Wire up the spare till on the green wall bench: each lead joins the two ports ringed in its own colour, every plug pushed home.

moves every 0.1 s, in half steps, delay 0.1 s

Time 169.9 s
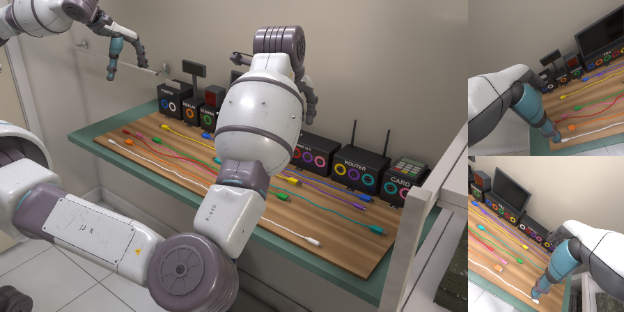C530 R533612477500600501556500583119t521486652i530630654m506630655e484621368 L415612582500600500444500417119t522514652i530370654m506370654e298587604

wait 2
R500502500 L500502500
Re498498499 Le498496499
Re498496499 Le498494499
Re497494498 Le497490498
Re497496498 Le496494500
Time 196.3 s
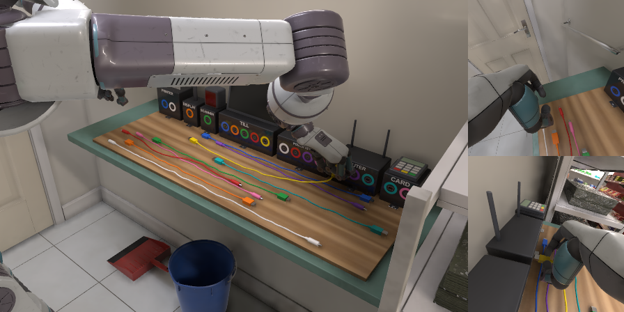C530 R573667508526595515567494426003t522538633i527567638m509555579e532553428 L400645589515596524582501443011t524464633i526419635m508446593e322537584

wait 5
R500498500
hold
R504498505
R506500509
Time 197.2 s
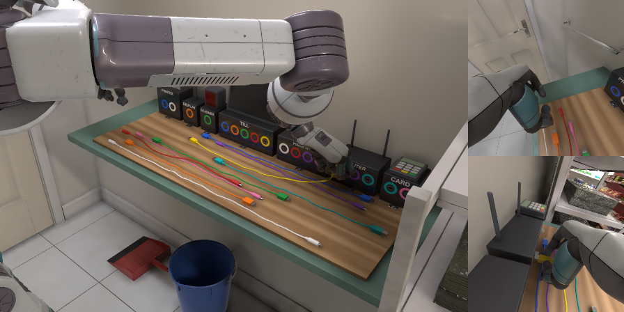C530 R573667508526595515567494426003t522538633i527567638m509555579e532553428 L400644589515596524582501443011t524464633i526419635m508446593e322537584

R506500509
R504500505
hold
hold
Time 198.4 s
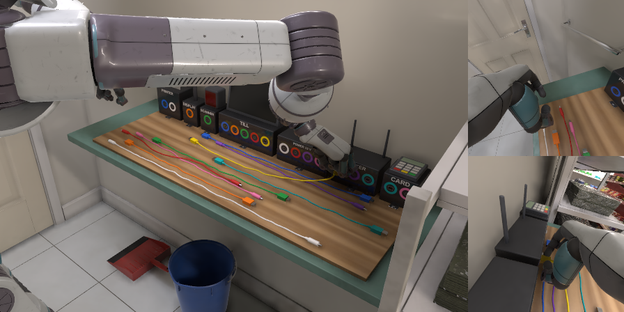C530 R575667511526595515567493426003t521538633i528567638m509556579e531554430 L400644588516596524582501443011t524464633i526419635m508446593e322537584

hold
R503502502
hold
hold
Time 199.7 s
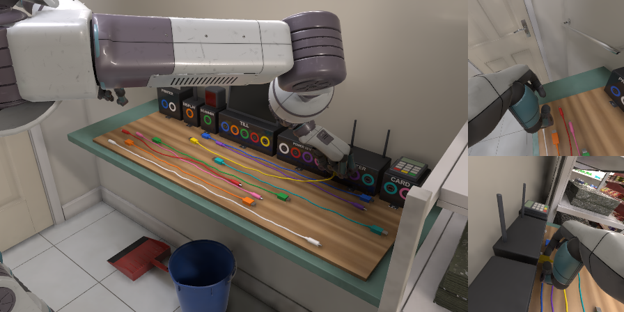C530 R575667510526595515567493426008t521535633i528570638m509556579e532554429 L400645589515596523582501443011t524464633i526419635m508446593e322537584

R481466481t502497500i498509498m500500507
R463462473497498501500t502502500i499504499m500500508e509466470
R443472475496498502500t501505500m500499506e506470478
R434494497496496502500m500499506
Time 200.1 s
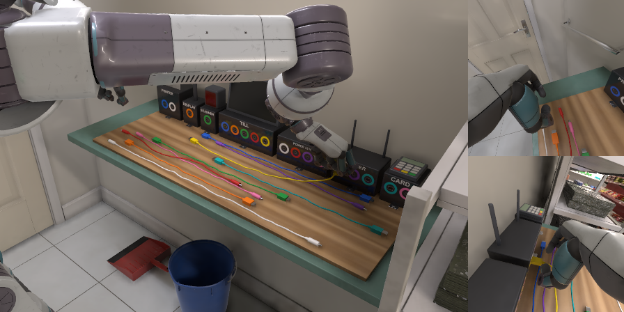C530 R569661506525596515568493427017t524531633i526580636m509555588e533548424 L400644589515596524582501443011t524464633i526419635m508446593e322537584

R433514522496496502500t500504500
R439524535
R450522535496498502500t500503500
R461518530
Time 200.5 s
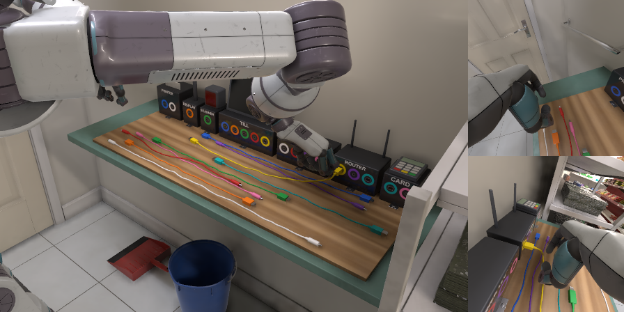C530 R556663510524596513570492429012t524535633i526580636m509554593e532551430 L400645589515596523582501443011t524464633i526419635m508446593e322537584

R468514522
R481508512
hold
hold
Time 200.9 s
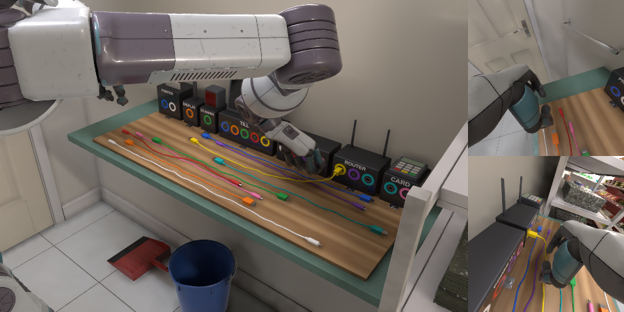C530 R551666514524596512570492429011t524536634i526580636m509554593e530552434 L400644589515596524582501443011t524464633i526419635m508446593e322537584

hold
R520508486t500502500i500496500
R542516474t500505500i500495500
R566524461t500509500i501495500
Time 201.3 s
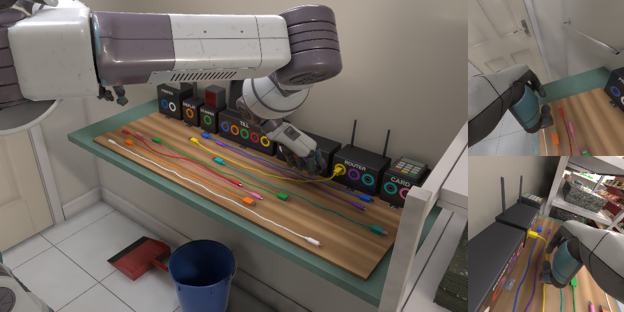C530 R555667511523596512570492429008t524538634i526577636m509554593e531553432 L400645589515596523582501443011t524464633i526419635m508446593e322537584

R576528455500498500500i501495500e512526449
R579528455t500502500i501495500e512530446
R571528457500500500500t500501500
R560524466t501499499i500499500
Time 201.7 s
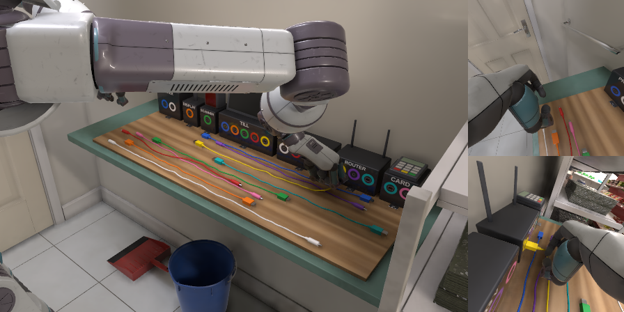C530 R571674502523597512571492430000t524544634i528570635m509554593e533558423 L400644589515596524582501443011t524464633i526419635m508446593e322537584

R549526474t501508496i501493497m500500497
R529528487t500501499i500498499m499500500
R516532489t500508497i501495497m500500498
R511526493t500511496i501493496m500500496
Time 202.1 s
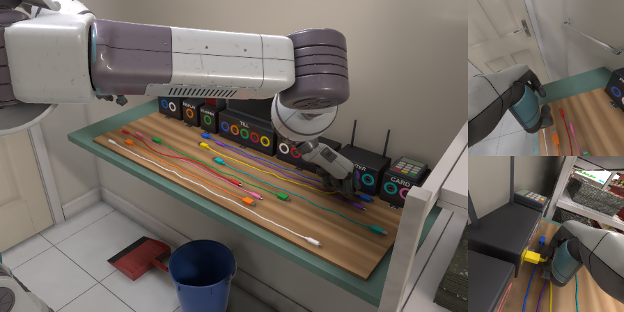C530 R576677501523597512571492430000t526544631i528567633m508554592e533560422 L399645589515596523582501443011t524464633i526419635m508446593e322537584

Rt498501503i499504502m500500501
Rt498496504i499503503
Rt499500502i500500501m500500501
R506510490t499506499i501493497m500500496
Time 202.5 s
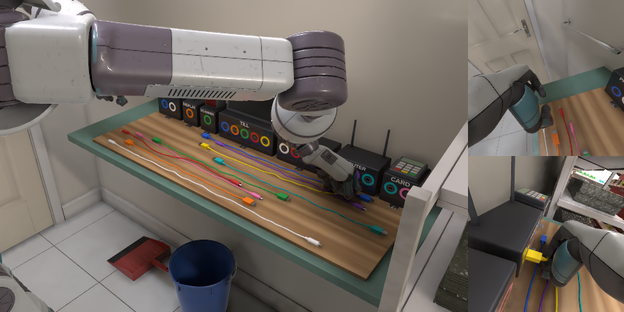C530 R576678501524596512571492430000t526543631i528567635m508554592e533561423 L399645589515596523582501443011t524464633i526419635m508446593e322537584

R502490485t500509498i502492496
R496466479t498502503i499506502m500500503
R495452478t497500504i498509503m500500503
R494452480t497500504i498510503m500500504
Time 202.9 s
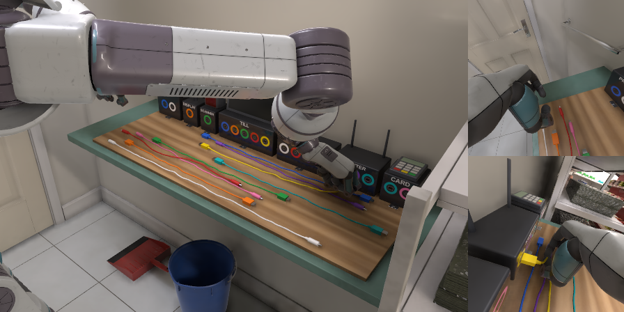C530 R575672498524596512571491430000t525543634i528568634m508554591e534557418 L400645589515596523582501443011t524464633i526419635m508446593e322537584

R494468487t498503501i499504501
Rt498506499i500500501
R499496495t498509497i500499500
Rt499510496i500499500
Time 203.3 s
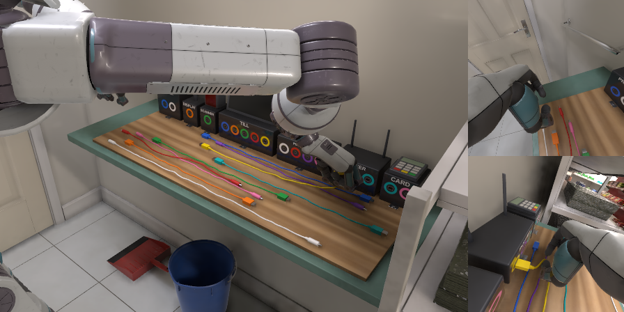C530 R574668497523596512571491430000t523543636i527572636m508554592e535555416 L400645589515596523582501443011t524464633i526419635m508446593e322537584

Rt500507496
Rt501506496
Rt501505496
R497498501t501501496i500503499
R496498502t501496497i499507500
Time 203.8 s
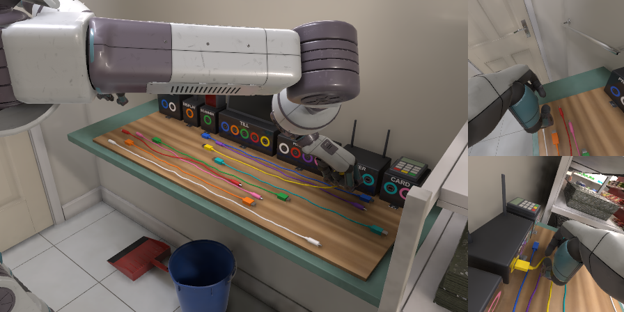C530 R574668497523597512571492430000t523546634i527572636m508554592e535555416 L400644589515596524582501443011t524464633i526419635m508446593e322537584

R494496506t501491498i499510500
R492496509t501486500i499511500
R490494513t500484502i498511500
R490496513t500488501i499509499
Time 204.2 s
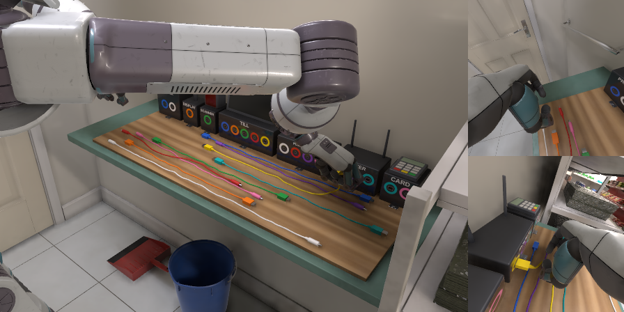C530 R573667498523596512571492430013t524535632i526583635m508554592e535554417 L400644589515596524582501443011t524464633i526419635m508446593e322537584

R491496511t500494501i499506500
R492498509
R492498509
R492498509
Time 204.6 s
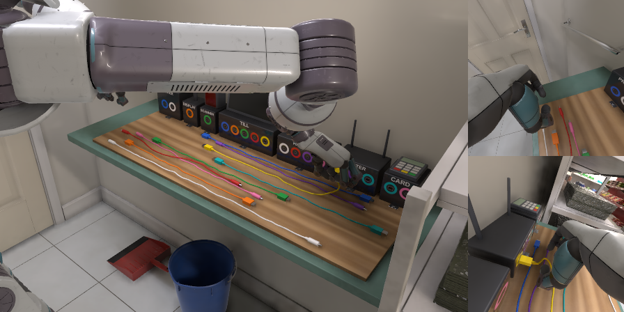C530 R571666500523596512571492430026t524526633i525590635m508554592e534554419 L400644589515596524582501443011t524464633i526419635m508446593e322537584

R493498507
R494496506
R493484503
R494468499e502476492
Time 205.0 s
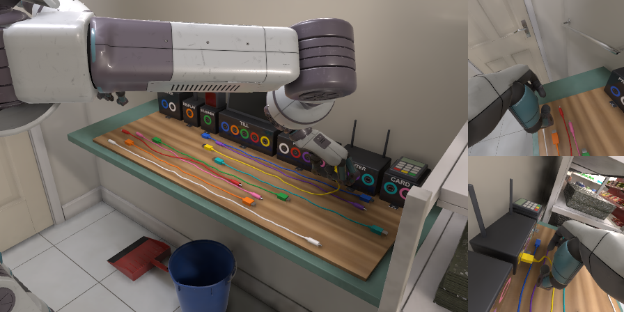C530 R570666502523596512571492430026t524526633i525590635m508554592e534554419 L400645589515596524582501443011t524464633i526419635m508446593e322537584

R494456494
R494452491
R494458491
R497464493
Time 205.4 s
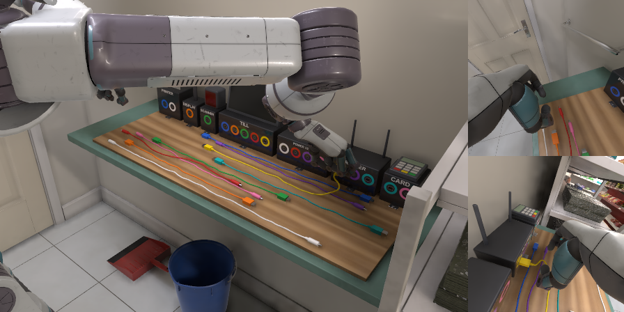C530 R569657501523596513571492430026t524526633i525590635m508554592e535548416 L400645589515596524582501443011t524464633i526419635m508446593e322537584

R498478499
R500492500
hold
hold
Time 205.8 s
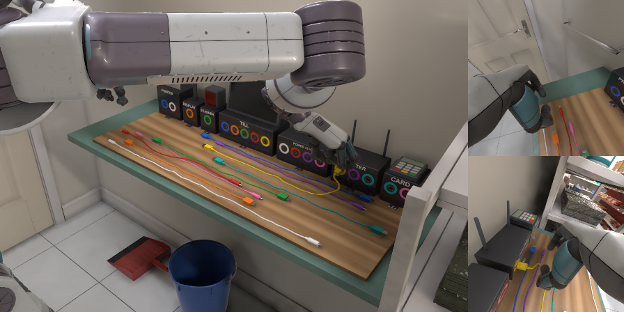C530 R568653500523596512571492430026t524526633i525590635m508554592e535547414 L400645589515596524582501443011t524464633i526419635m508446593e322537584

R503506495502512501500t500501500i500499500
R506512490503524499500t500505500i501495500
R507516488503532499500
R506512490504536498500i501495500
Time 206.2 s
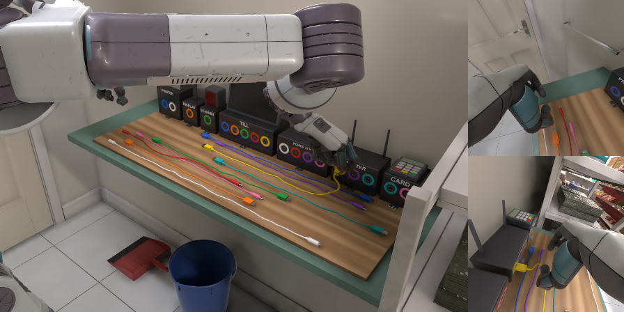C530 R569655498524596511563493423022t524528633i525588635m508554592e535549416 L400644589515596524582501443011t524464633i526419635m508446593e322537584

R506512490504538498500t500502500i500496500
R506512490503538499500t500502500
R506512490503538499500
R505512491504538498500t500500499i501497499
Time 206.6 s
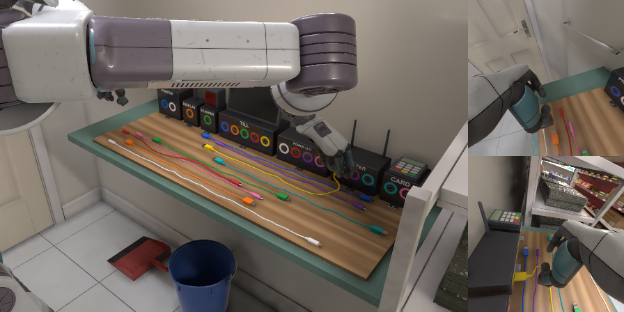C530 R571657496527596507540495409016t524532633i526583635m508554592e534553421 L400644589515596524582501443011t524464633i526419635m508446593e322537584

R505512491502538497500t500505498i501493497m500500497
R506512490502536497500t500501500i500501500m500500501
R505512491502536497500
R506512490502538497500i499504502e493516524
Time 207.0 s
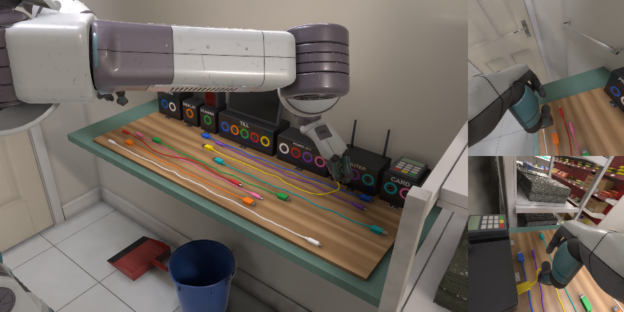C530 R572659494531595501515496401012t525535632i526580634m508554592e533558425 L400645589515596524582501443011t524464633i526419635m508446593e322537584

R507512493502538497500
R508512491502536497500
R505512491502536497500
R506514490502538497500
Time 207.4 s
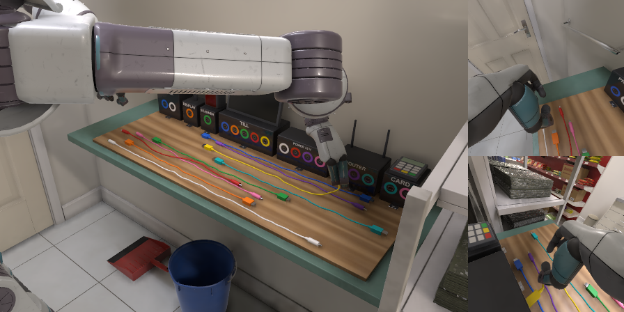C530 R573662492532595494488498401015t524534633i526583635m508554593e531562429 L400644589515596524582501443011t524464633i526419635m508446593e322537584

R508512491502538497500
R508510491502534497500
R503508495501522498500
hold
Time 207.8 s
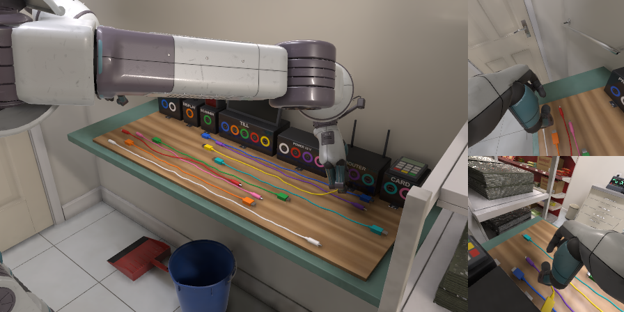C530 R575664490532594487463500407015t524534633i526583636m508554593e530566432 L400644589515596524582501443011t524464633i526419635m508446593e322537584

R500500500
hold
hold
hold
R519522495
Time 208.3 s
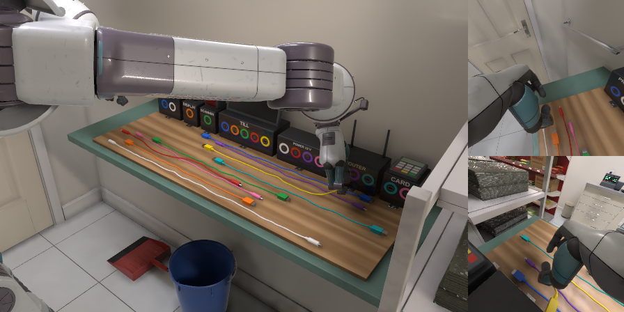C530 R575664490531594487462500408015t524534633i526583636m508554593e529566432 L400644589515596524582501443011t524464633i526419635m508446593e322537584

R537544490
R544558485
R541556487
R529548492
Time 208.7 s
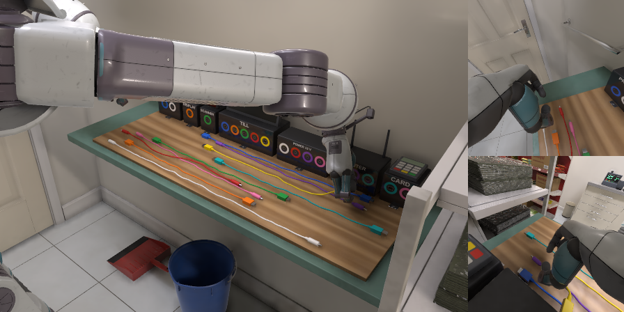C530 R581673488531594487462499408015t524534633i526583636m508554593e527572436 L400645589515596523582501443011t524464633i526419635m508446593e322537584

R515538495
R507520497
hold
hold
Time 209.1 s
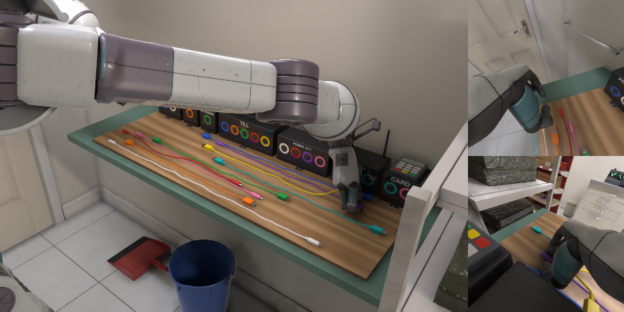C530 R584679487532594487462500408014t524534633i526583635m508554593e525576438 L400644589515596524582501443011t524464633i526419635m508446593e322537584

hold
R503506499t500499501
R503508499
hold
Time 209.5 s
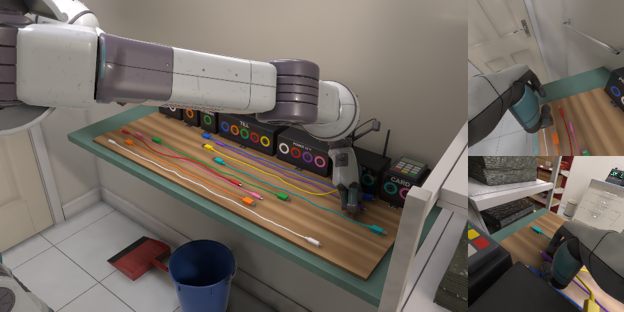C530 R584679487532594487462500407014t524534633i526583635m508554593e525576438 L400645589515596523582501443011t524464633i526419635m508446593e322537584

hold
Ri500501500
hold
Rt500501501i500498500
Rt500504501i500495500
R503508499
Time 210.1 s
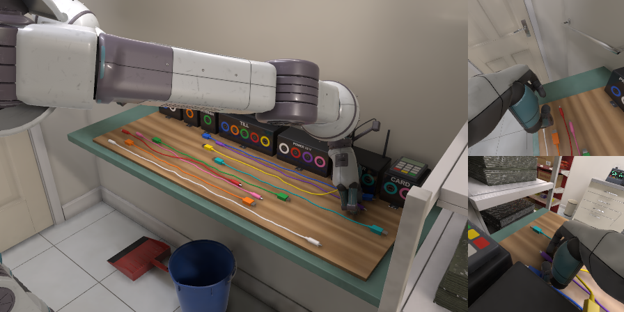C530 R584679487532594488462501407013t524535633i526581635m508554593e525576438 L400645589515596523582501443011t524464633i526419635m508446593e322537584

Ri501495500
Rt500503500i501495500
Ri501495500
Rt500503500i501495500
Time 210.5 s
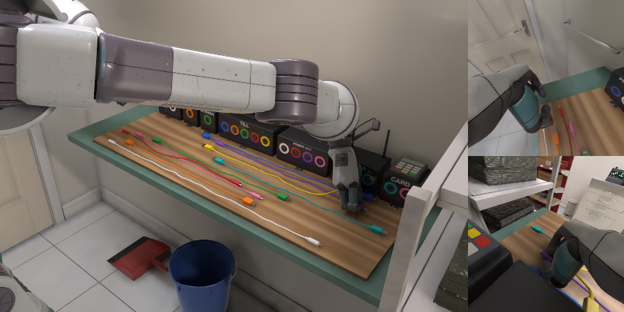C530 R584679487532594488462501407008t524537633i527575635m508554593e525576438 L400645589515596523582501443011t524464633i526419635m508446593e322537584

Ri500495500
Rt500504500i500501500
Rt500504500i499502500
Rt500505501
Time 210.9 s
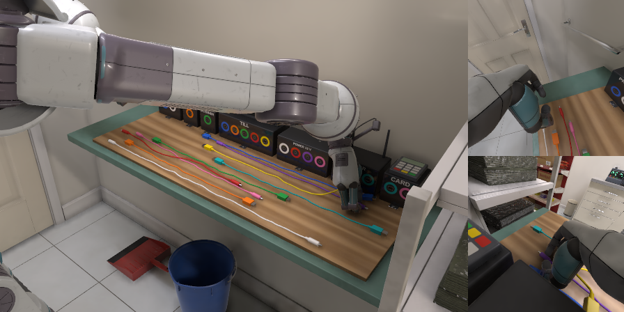C530 R584679487532594488462501407006t524538633i527573635m508554593e525576438 L400645589515596523582501443011t524464633i526419635m508446593e322537584

hold
Rt500505501
Rt500505500
hold
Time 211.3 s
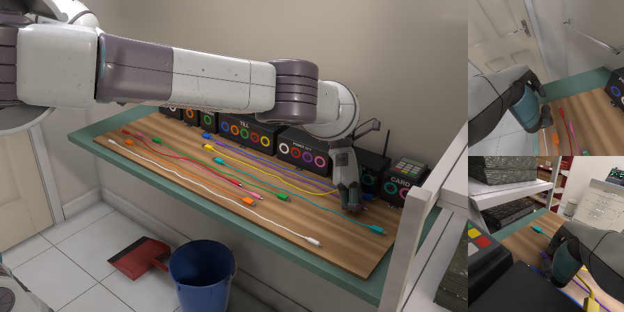C530 R584679487532594487462501407003t525541633i527574635m508554593e525576438 L400645589515596523582501443011t524464633i526419635m508446593e322537584

Rt499500500
Rt500508497i501491496m500500498
Rt502517491i504482490m500499496
Rt503524487i505477486
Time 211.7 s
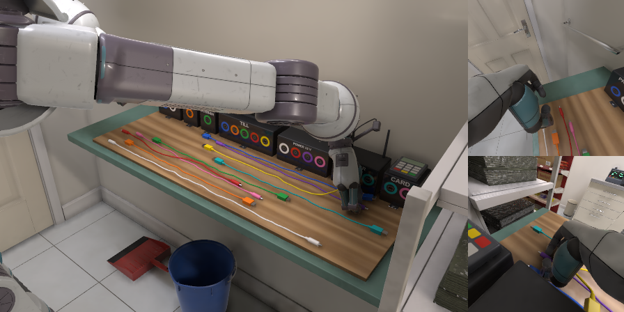C530 R585679487532594487462500408000t525545631i529570634m508554592e525576438 L400645589515596523582501443011t524464633i526419635m508446593e322537584

Rm500500496
Rt504523488i500480488m500500496
Rm500500496
Rt505523488m500500496
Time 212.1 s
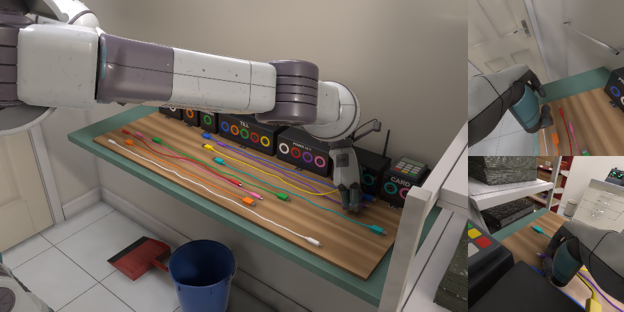C530 R585679487532594487462500408000t524545631i528569634m508553586e525576438 L400644589515596524582501443011t524464633i526419635m508446593e322537584

Ri504480487m500500496
hold
R498504499t505522488m500500496
R500488493t505521488i504481488
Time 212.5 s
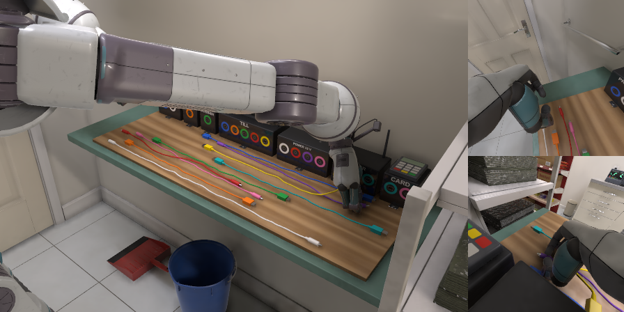C530 R585679487532594487462500408000t524546632i528569634m508554581e525576438 L400645589515596523582501443011t524464633i526419635m508446593e322537584

R505470484500498500500
R516454458500494500500t505520489i504482489m500502498
R527452430500490500500
R534460406500486500500t504517491i503485491
